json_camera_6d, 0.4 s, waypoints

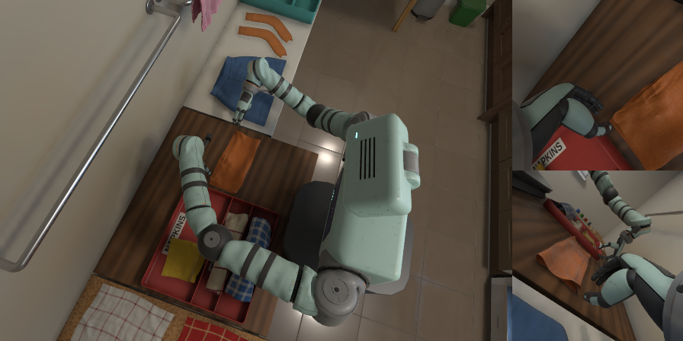R -64 -195 1117, -28 65 71, -38 60 -70, 23, tips 13 22 104, 17 57 105, 3 57 106. L -185 7 1024, 50 49 72, 81 4 -58, 25, tips 13 -20 104, 18 -58 105, 3 -58 105. Base. Camera 1024, 8 -37 -92
{"right": {"position": [-0.064, -0.195, 1.117], "rotation": [0.883, 0.462, -0.079, -0.378, 0.603, -0.702], "gripper": 0.023, "thumb": [0.013, 0.022, 0.104], "index": [0.017, 0.057, 0.105], "middle": [0.003, 0.057, 0.106]}, "left": {"position": [-0.185, 0.007, 1.024], "rotation": [0.312, -0.873, 0.376, 0.811, 0.038, -0.584], "gripper": 0.025, "thumb": [0.013, -0.020, 0.104], "index": [0.018, -0.058, 0.105], "middle": [0.003, -0.058, 0.105]}, "base": [0.000, 0.000, 0.000]}

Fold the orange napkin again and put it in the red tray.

{"right": {"position": [-0.060, -0.213, 1.088], "rotation": [0.884, 0.461, -0.079, -0.378, 0.603, -0.703], "gripper": 0.023, "thumb": [0.013, 0.021, 0.104], "index": [0.018, 0.057, 0.105], "middle": [0.003, 0.057, 0.105]}, "left": {"position": [-0.188, -0.006, 0.993], "rotation": [0.312, -0.873, 0.376, 0.890, 0.130, -0.437], "gripper": 0.025, "thumb": [0.013, -0.021, 0.104], "index": [0.018, -0.058, 0.105], "middle": [0.003, -0.058, 0.105]}, "base": [0.000, 0.000, 0.000]}
